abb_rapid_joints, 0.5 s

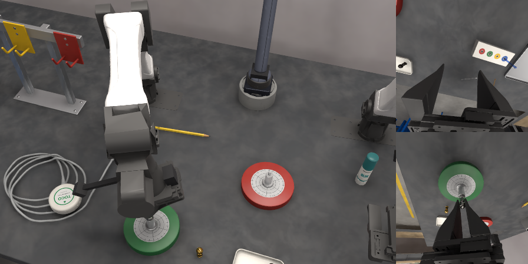R joints 19 30 75 76 76 -94, 442 -169 78, -9 23 -97, -92 -39 0, 13. L joints 0 26 75 80 88 0, 397 295 111, -3 -3 -100, 0 100 -3, 75. Camera 814 34 827, -62 -15 -77, -22 97 -2
T_ROB_R: MoveAbsJ [19.0,29.9,75.1,75.8,75.8,-94.0], vmax, fine, tool0;
T_ROB_R: g_MoveTo 12.9;
T_ROB_L: MoveAbsJ [0.0,25.9,75.2,80.5,88.3,0.2], vmax, fine, tool0;
T_ROB_L: g_MoveTo 75.0;

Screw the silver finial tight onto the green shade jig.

T_ROB_R: MoveAbsJ [19.4,25.1,82.7,59.8,82.9,-30.8], vmax, fine, tool0;
T_ROB_R: g_MoveTo 10.5;
